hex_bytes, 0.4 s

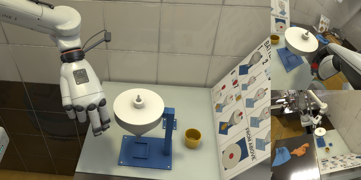R -118 620 540, 3 100 -5, 36 -5 -93, 21, tips 22 45 176, 34 87 178, 9 88 178, -14 58 81, -31 59 73. Base. Camera 1621, -1 67 74, 100 1 0

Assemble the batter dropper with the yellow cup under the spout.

89C8693BC80880C6D3F4F80080E7F67F47F17FF8008008007F48147F27F780F7F4800800800
